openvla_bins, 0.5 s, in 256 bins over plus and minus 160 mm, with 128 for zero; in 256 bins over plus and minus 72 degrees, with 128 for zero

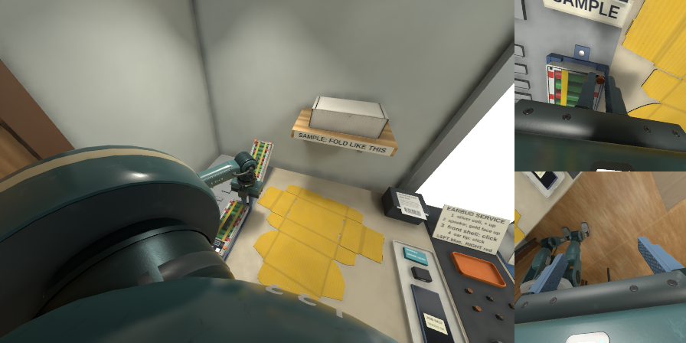R 455 290 -10, 0 75 66, 68 48 -55, 110. L -39 128 708, 0 75 66, 93 24 -27, 16. Base. Head 47 41. Camera 611, 0 -75 -66

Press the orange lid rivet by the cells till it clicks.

128 128 128 128 128 128 255 120 122 127 128 128 128 37 128 128 128 128 128
